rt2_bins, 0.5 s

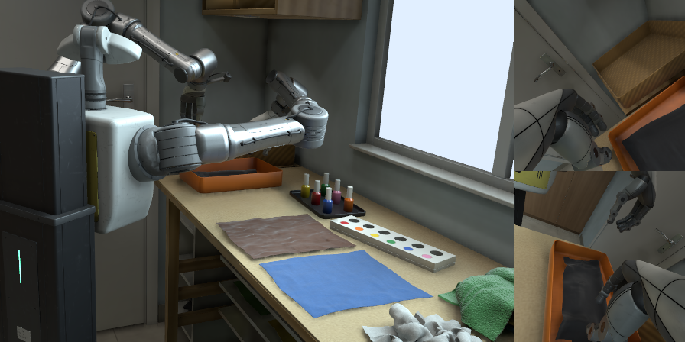R 672 -127 115, 0 1 -100, -34 94 1, 20, tips 14 23 134, 17 72 135, 7 47 80, -10 44 71. L 549 42 196, -4 -6 -100, -58 -81 7, 26, tips 15 -30 134, 25 -71 135, 7 -72 135, -11 -72 132. Base. Camera -921 -1003 517, 85 47 -25, 49 -87 5

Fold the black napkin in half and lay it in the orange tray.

0 120 123 118 128 128 189 214 129 130 129 127 130 129 128 128 128 128 128 128 128 128 128 128 128 128 191 128 128 128 128 128 128 128 128 128 128 128 128 128 128 128
